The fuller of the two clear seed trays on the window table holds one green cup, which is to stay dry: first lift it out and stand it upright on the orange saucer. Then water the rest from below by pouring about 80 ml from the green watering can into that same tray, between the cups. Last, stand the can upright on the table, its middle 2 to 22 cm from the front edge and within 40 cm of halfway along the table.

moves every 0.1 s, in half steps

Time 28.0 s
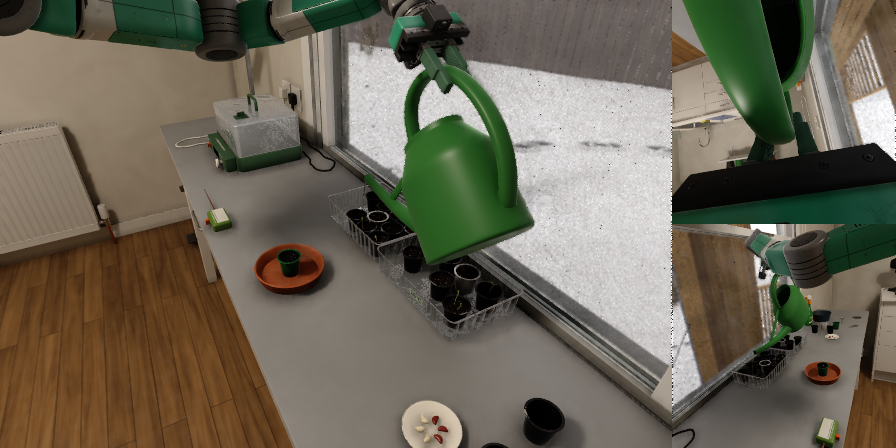C533 R547543405531555423593501538026e446528470

R519506446524500509500
R508502445525504507500
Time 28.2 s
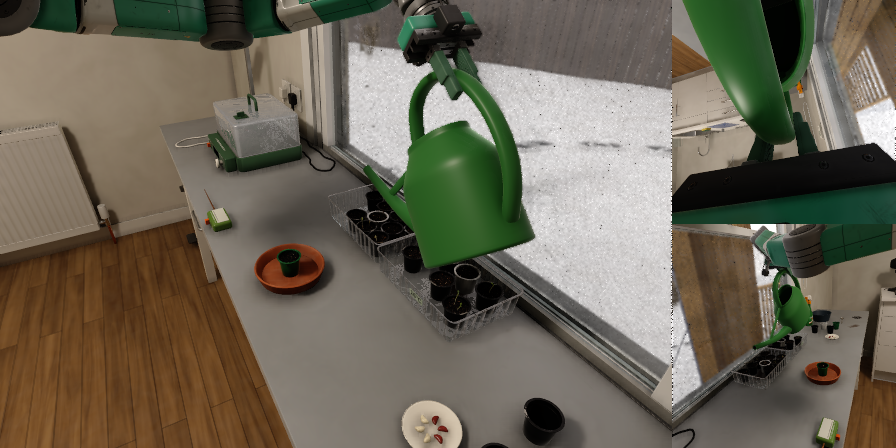C533 R549544400529562428593501538026e450522467

R486502446523508506500
R451498456519514505500
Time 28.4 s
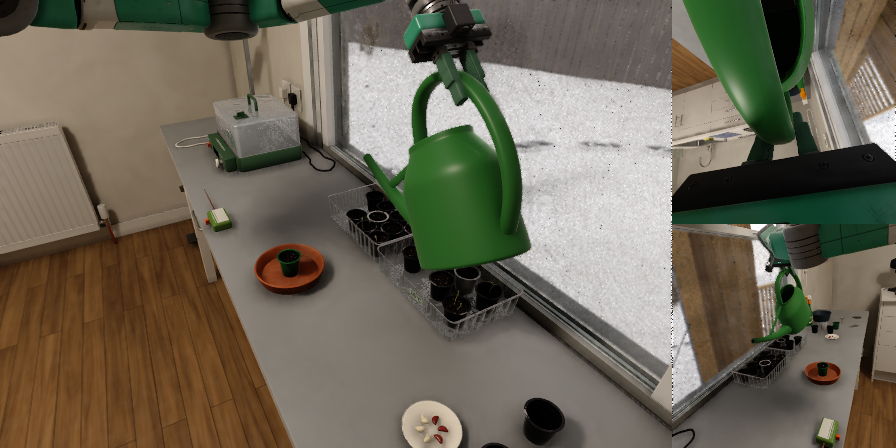C533 R548544395526569433593500536026e453519464

R418496469513518505500e486484524
R395494481510522503500e469494542
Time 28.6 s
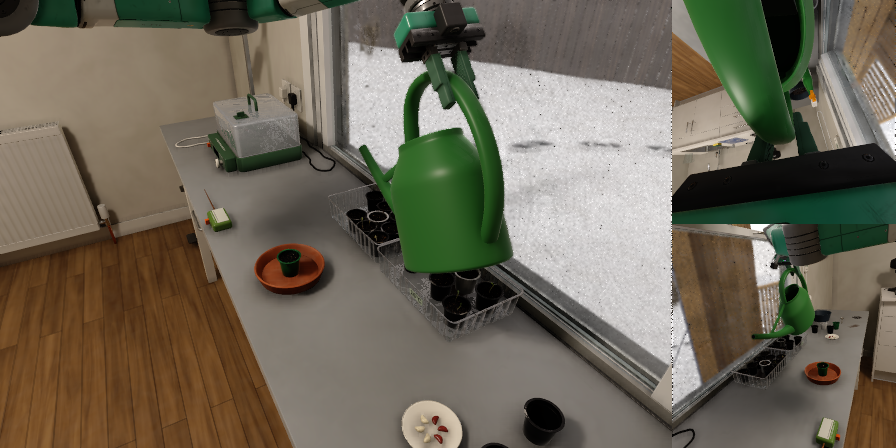C533 R541544391521573435595500531026e452517466

R389492486507524501500e463496547
R386492490507526501500
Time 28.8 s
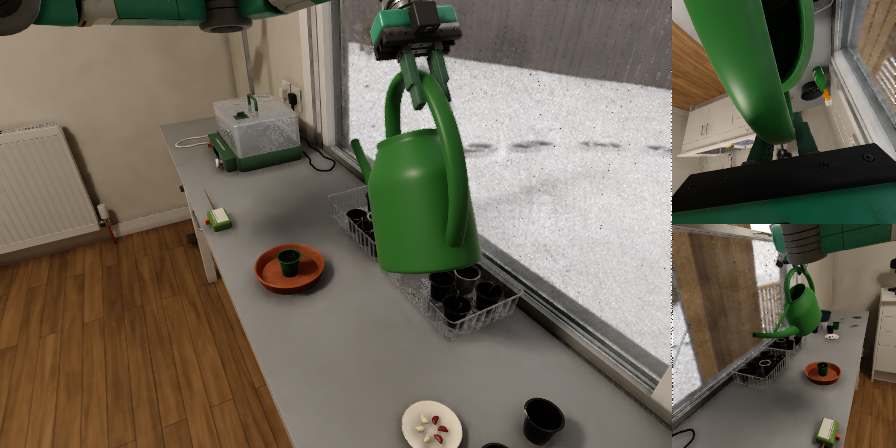C533 R530544389516575436597499524026e448517470

R387496488506526502500
R397506483509522502500
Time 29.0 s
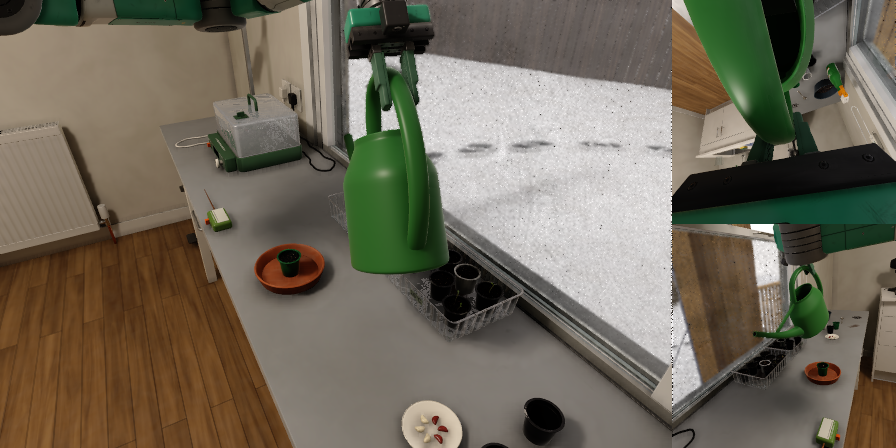C533 R519544388510577437599499515026e444517474

R407518476509520502500e478502521
R426534468510516500500
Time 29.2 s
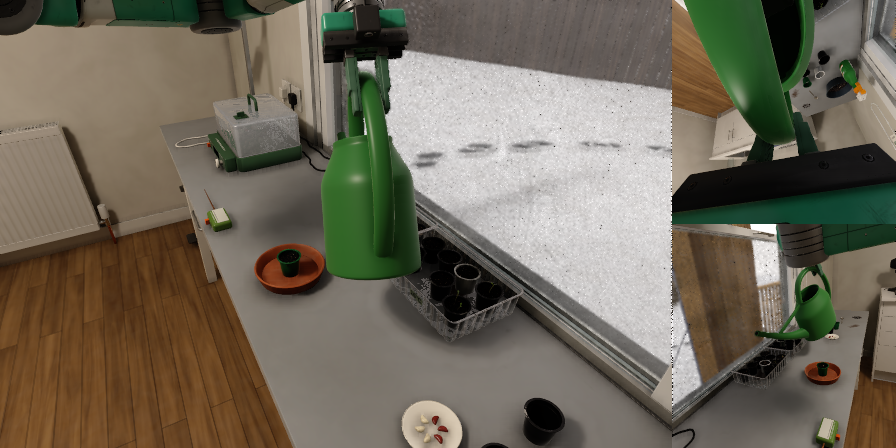C533 R510545386506579438600499509026e442518476

R446548462510512500500
R465556460512506501500
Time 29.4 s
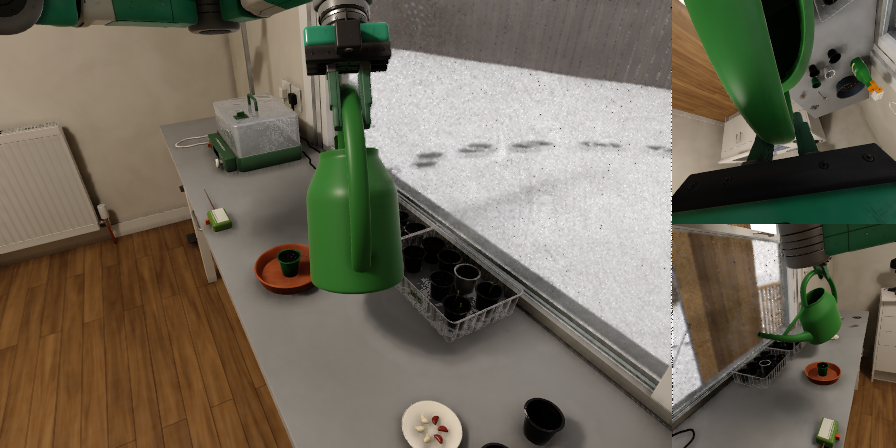C533 R504550382504580441600498505026e441519477

R480560461510502503500
R487558462512500501500e521506476
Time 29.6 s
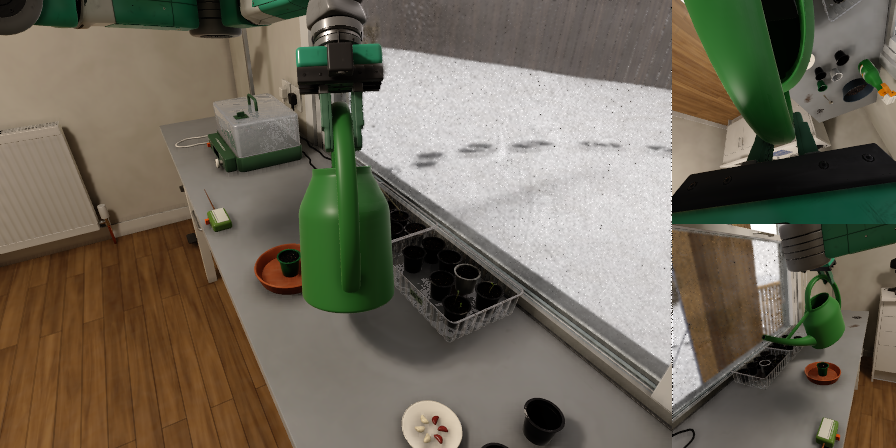C533 R502556378503582443600500504026e443521475

R490558461510500500500e523504474
R491558460512500501500e529496469
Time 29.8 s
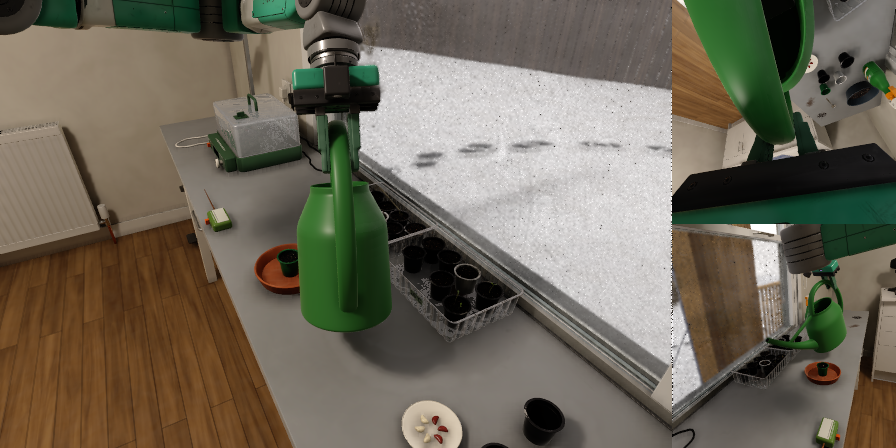C533 R501562374503584445600499504026e445522473

R494556459514500501500e532496466
R493550457517500501500
